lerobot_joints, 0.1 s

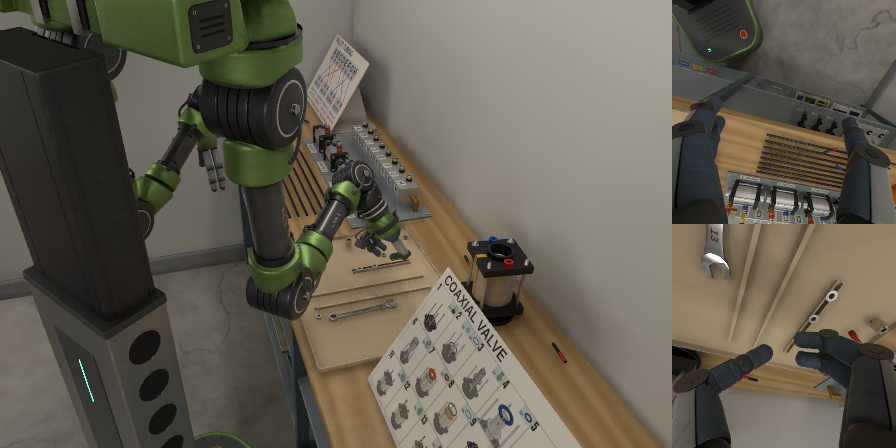R joints -13 0 106 -41 -100 -76, 512 -200 942, 29 2 -96, 7 100 4, 21, tips 0 -20 129, 12 18 130, -12 19 131. L joints 7 -6 130 -34 -99 -135, 414 321 1040, 0 0 -100, 42 91 0, 126, tips 0 75 145, 12 -74 147, -12 -74 147. Torso joints 735. Base. Camera -461 -785 1780, 66 51 -55, 61 -79 1
{"right_j1.pos": -13.2, "right_j2.pos": 0.3, "right_j3.pos": 105.6, "right_j4.pos": -41.3, "right_j5.pos": -100.3, "right_j6.pos": -75.8, "right_grip.pos": 17, "right_thumb_x.pos": 0.0, "right_thumb_y.pos": -19.8, "right_thumb_z.pos": 129.4, "right_index_x.pos": 11.5, "right_index_y.pos": 18.1, "right_index_z.pos": 130.3, "right_middle_x.pos": -11.5, "right_middle_y.pos": 18.6, "right_middle_z.pos": 130.7, "left_j1.pos": 6.7, "left_j2.pos": -5.6, "left_j3.pos": 130.4, "left_j4.pos": -33.6, "left_j5.pos": -99.1, "left_j6.pos": -134.8, "left_grip.pos": 100, "left_thumb_x.pos": 0.0, "left_thumb_y.pos": 75.2, "left_thumb_z.pos": 145.4, "left_index_x.pos": 11.5, "left_index_y.pos": -74.1, "left_index_z.pos": 146.5, "left_middle_x.pos": -11.5, "left_middle_y.pos": -74.1, "left_middle_z.pos": 146.5, "t1.pos": 734.9, "forward.pos": 0.0, "left.pos": 0.0, "turn_left.pos": 0.0}

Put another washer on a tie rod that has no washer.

{"right_j1.pos": -14.7, "right_j2.pos": 3.5, "right_j3.pos": 101.3, "right_j4.pos": -41.8, "right_j5.pos": -96.5, "right_j6.pos": -91.4, "right_grip.pos": 17, "right_thumb_x.pos": 0.0, "right_thumb_y.pos": -19.1, "right_thumb_z.pos": 129.3, "right_index_x.pos": 11.5, "right_index_y.pos": 18.2, "right_index_z.pos": 130.2, "right_middle_x.pos": -11.5, "right_middle_y.pos": 18.1, "right_middle_z.pos": 130.6, "left_j1.pos": 6.7, "left_j2.pos": -5.6, "left_j3.pos": 130.5, "left_j4.pos": -33.6, "left_j5.pos": -99.1, "left_j6.pos": -134.8, "left_grip.pos": 100, "left_thumb_x.pos": 0.0, "left_thumb_y.pos": 75.2, "left_thumb_z.pos": 145.4, "left_index_x.pos": 11.5, "left_index_y.pos": -74.1, "left_index_z.pos": 146.5, "left_middle_x.pos": -11.5, "left_middle_y.pos": -74.1, "left_middle_z.pos": 146.5, "t1.pos": 734.9, "forward.pos": 0.0, "left.pos": 0.1, "turn_left.pos": 0.0}
